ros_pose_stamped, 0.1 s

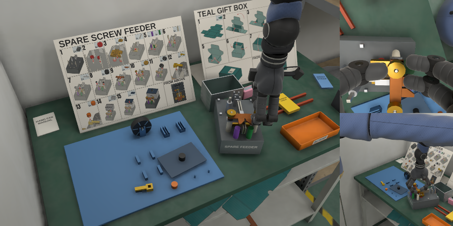R 542 -420 135, -1 1 -100, -68 73 1, 22, tips 0 -23 159, 15 21 160, -15 21 160. Base. Camera 268 198 734, 52 -51 -69, -69 -72 0
pose: {position: {x: 0.5420, y: -0.4198, z: 0.1351}, orientation: {x: 0.367, y: -0.930, z: -0.005, w: 0.003}}
gripper: {position: 0.0219}
thumb: {thumb_x: 0.0000, thumb_y: -0.0232, thumb_z: 0.1588}
index: {index_x: 0.0152, index_y: 0.0215, index_z: 0.1601}
middle: {middle_x: -0.0152, middle_y: 0.0210, middle_z: 0.1599}
base: {forward: 0.0000, left: 0.0000, turn_left: 0.000}

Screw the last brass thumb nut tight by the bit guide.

pose: {position: {x: 0.5418, y: -0.4192, z: 0.1347}, orientation: {x: 0.395, y: -0.919, z: -0.006, w: 0.003}}
gripper: {position: 0.0200}
thumb: {thumb_x: 0.0000, thumb_y: -0.0217, thumb_z: 0.1582}
index: {index_x: 0.0152, index_y: 0.0223, index_z: 0.1599}
middle: {middle_x: -0.0152, middle_y: 0.0205, middle_z: 0.1599}
